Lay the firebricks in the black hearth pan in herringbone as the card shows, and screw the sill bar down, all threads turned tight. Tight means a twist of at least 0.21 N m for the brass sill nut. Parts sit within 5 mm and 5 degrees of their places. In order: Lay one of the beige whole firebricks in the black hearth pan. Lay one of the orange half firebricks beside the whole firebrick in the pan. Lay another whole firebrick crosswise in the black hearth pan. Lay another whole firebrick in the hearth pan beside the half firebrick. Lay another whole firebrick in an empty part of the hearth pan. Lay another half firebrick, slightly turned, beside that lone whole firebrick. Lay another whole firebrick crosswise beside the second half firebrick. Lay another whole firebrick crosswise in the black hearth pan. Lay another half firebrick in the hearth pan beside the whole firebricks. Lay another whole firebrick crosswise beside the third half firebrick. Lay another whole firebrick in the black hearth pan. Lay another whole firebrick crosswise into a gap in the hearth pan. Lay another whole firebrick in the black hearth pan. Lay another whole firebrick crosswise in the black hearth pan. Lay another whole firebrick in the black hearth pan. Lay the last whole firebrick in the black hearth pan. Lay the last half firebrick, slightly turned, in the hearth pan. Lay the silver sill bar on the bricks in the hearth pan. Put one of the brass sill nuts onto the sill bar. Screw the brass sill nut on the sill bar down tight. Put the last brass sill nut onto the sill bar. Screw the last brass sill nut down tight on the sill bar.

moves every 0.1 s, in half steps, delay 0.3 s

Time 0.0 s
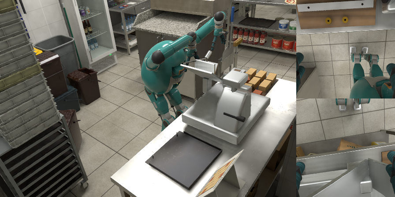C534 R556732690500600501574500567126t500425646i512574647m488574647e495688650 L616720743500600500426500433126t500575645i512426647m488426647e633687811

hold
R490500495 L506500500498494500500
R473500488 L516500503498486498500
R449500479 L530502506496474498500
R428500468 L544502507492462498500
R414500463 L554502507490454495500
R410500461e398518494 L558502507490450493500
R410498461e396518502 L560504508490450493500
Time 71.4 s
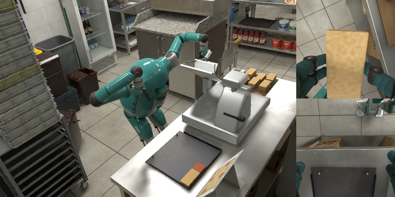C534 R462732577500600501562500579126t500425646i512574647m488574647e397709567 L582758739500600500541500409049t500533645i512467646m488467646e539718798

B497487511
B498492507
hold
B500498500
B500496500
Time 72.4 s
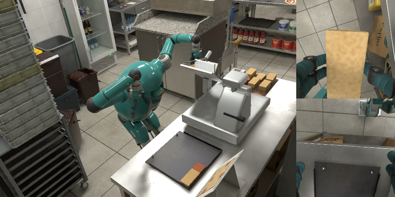C534 R459732568500600500557500582126t500425646i512574647m488574647e395709556 L570758738500600500547500412049t500533645i512467646m488467646e524718794

B500480500
B500478500
B500475500
B500473500
B500471500
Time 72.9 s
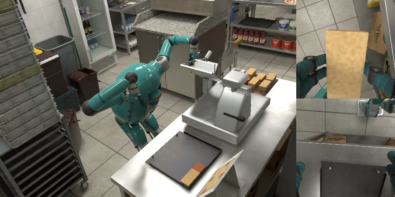C534 R454732560500600500557500582126t500425646i512574647m488574647e389709547 L564758730500600500547500412049t500533645i512467646m488467646e519718785

B500470500
B500468500
B500466500
B500465501
B500464501
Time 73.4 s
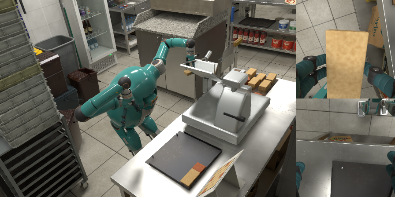C534 R445732547500600500557500582126t500425646i512574647m488574647e380709534 L556758717500600500547500412049t500533645i512467646m488467646e509718772

B500463500
B500462500
B500461500
B500461500
B500461500
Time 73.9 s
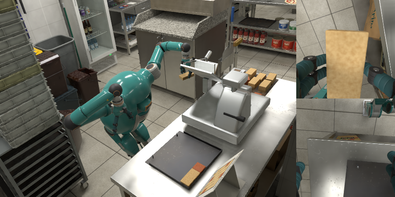C534 R434732531500600500557500582126t500425646i512574647m488574647e369709517 L544758700500600500547500412049t500533645i512467646m488467646e498718755

B500461500
B500461500
B500461500
B500462500
B500463500
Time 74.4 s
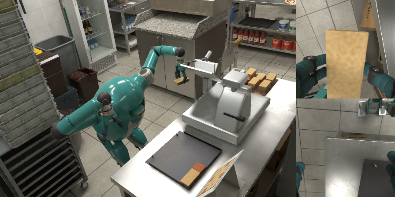C534 R422732513500600500557500582126t500425646i512574647m488574647e356709499 L532758683500600500547500412049t500533645i512467646m488467646e485718737

B500464500
B500465500
B500467500
B500468500
B500469500
